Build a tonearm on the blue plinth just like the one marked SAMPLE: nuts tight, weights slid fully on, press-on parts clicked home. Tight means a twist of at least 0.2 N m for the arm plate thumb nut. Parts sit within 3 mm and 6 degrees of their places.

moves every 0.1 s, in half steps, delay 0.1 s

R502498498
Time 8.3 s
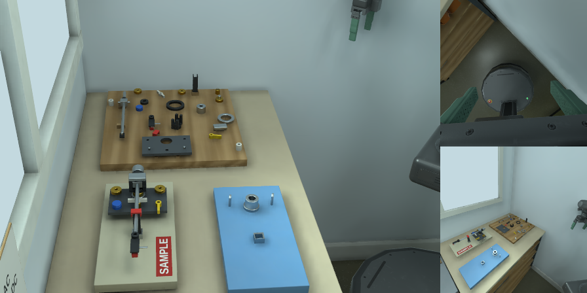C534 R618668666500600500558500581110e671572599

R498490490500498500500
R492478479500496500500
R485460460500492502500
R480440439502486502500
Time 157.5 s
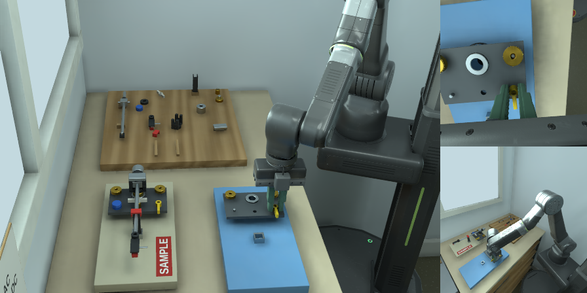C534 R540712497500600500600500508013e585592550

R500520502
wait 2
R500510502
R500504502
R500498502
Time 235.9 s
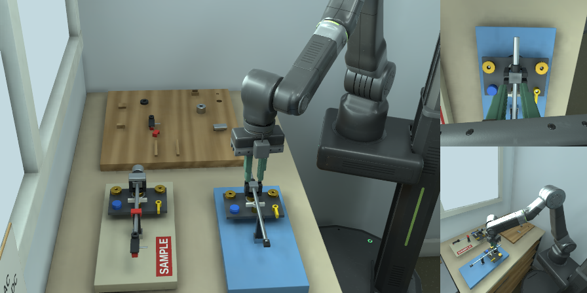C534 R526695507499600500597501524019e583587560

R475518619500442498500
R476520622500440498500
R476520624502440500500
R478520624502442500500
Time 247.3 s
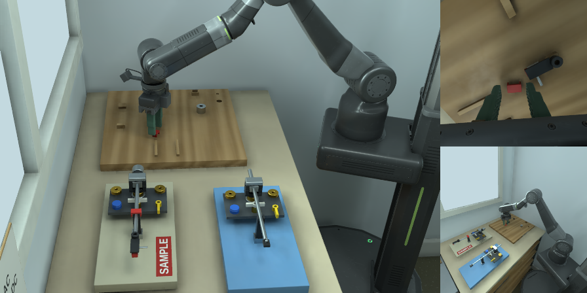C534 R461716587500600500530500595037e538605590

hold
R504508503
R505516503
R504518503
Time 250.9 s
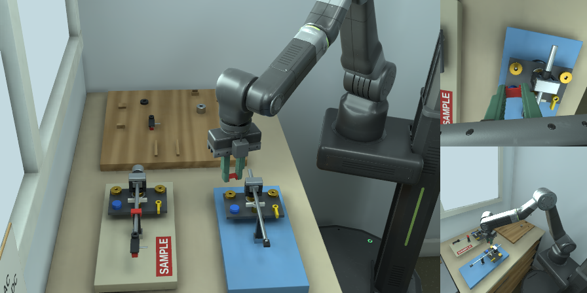C534 R515694501500600500594500533022e576592556

R557482412498526500500
R548490428500522500500
R530508455500516500500
R515520479498508500500
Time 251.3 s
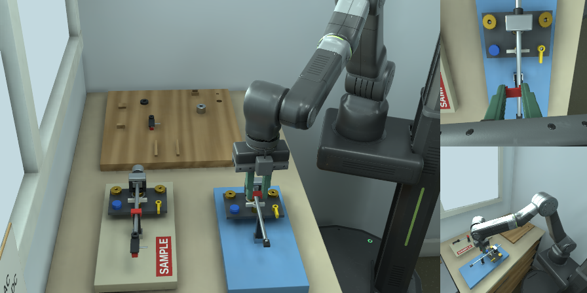C534 R527691482500600500599500513022e582596547

R505516495
R502504500
hold
hold
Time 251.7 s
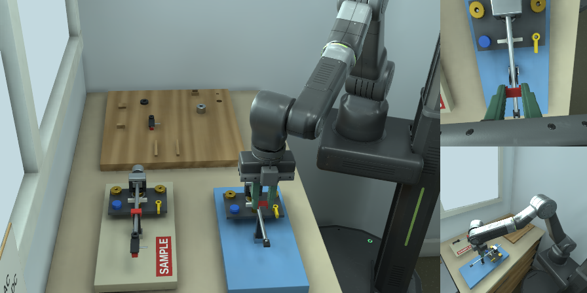C534 R529694478500600500600500510022e582598545

hold
hold
R499498504
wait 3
R502516502
R502532502500502500500
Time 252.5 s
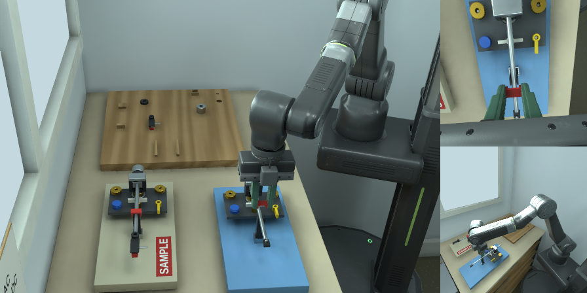C534 R529694479500600500600500510022e582597545

R502532502
R500524502
R500518502
R502516502
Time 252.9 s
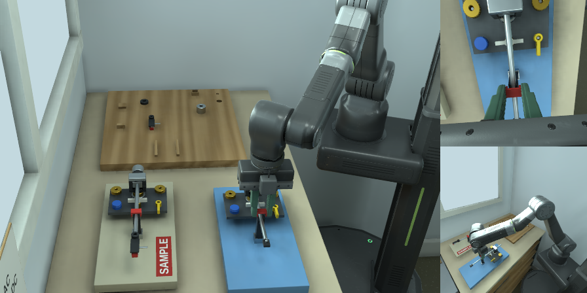C534 R529700479500600500600500509022e581599543

R502518502
R500524502
R500530502
R500534502
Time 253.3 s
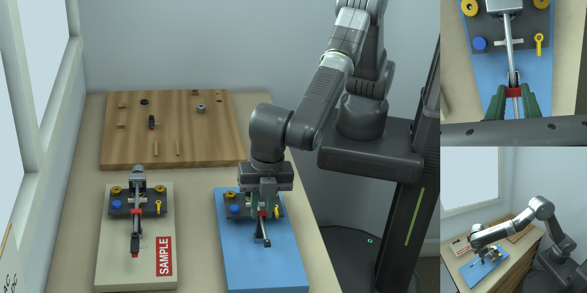C534 R529701479500600499600500509022e581600543

hold
hold
R499520504
R499514504
R501508504
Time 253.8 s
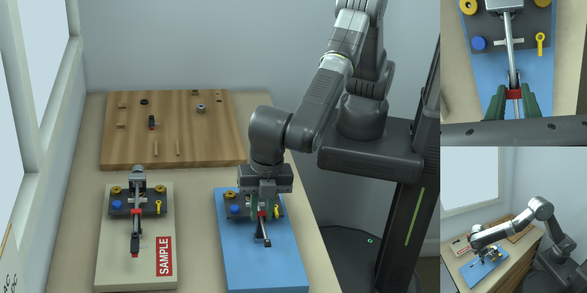C534 R529702479500600499600500509022e580601542

R501502504
R501496504
R501492504
hold
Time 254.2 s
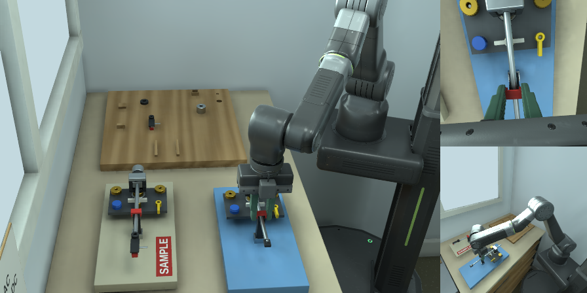C534 R529702479500600500600500509022e581600543

hold
hold
R500500502500502500500
R500502502500504500500
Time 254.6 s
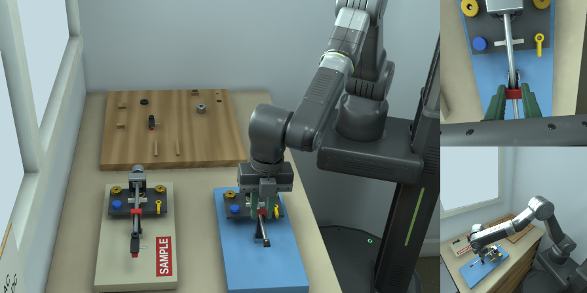C534 R529701479500600500600500509022e581600543

R500504502
R500504502
R502504502
R502506502
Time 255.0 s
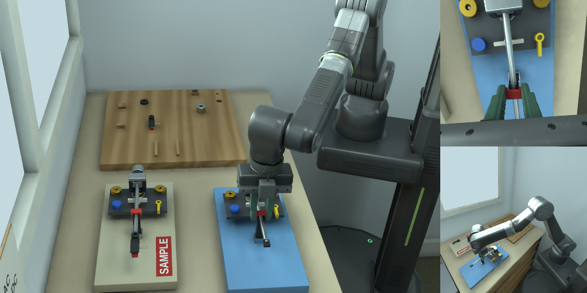C534 R529702479500600500600500507022e581600543

hold
hold
R500500502
R502496502
hold
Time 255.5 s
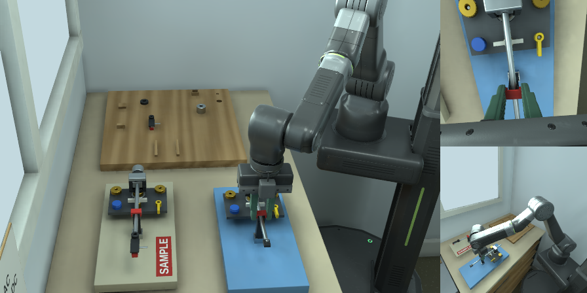C534 R529702479500600500600500507022e581600543

hold
hold
R500500502
R500502502
R500504502
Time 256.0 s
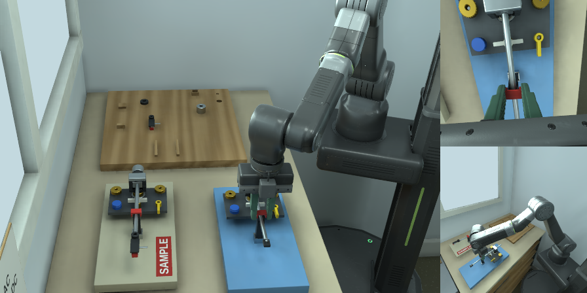C534 R529702479500600500600500507022e581600543

R502504502
hold
hold
R500498500
hold
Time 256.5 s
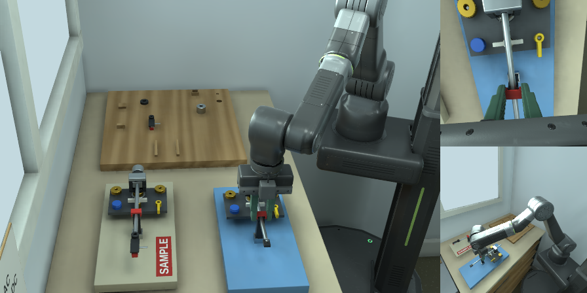C534 R529703479500600500600500507022e581600543

hold
R502504502
R502510502
R500512502
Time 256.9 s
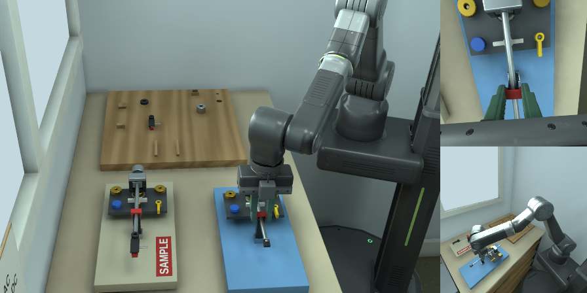C534 R529703479500600500600500507022e581600542

R500512502
R502518502
R502522502
hold
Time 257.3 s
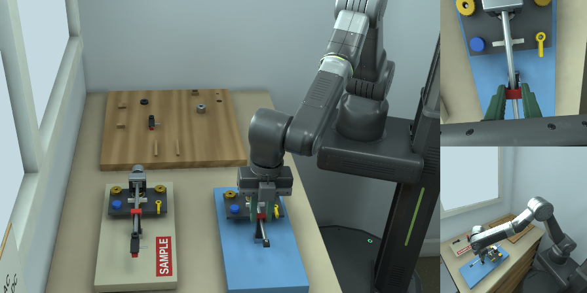C534 R529704479500600499600500507022e580601542

hold
R502514502
R501506504
R501498504
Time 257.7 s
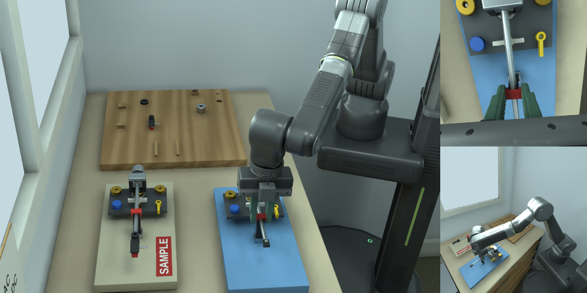C534 R529704478500600500600500507022e580601542

R501492504
hold
R502494502
hold
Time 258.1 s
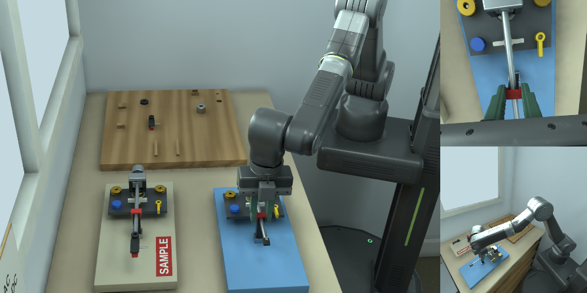C534 R529703479500600500600500507022e581601542

hold
R502502502
R502506502
hold
hold
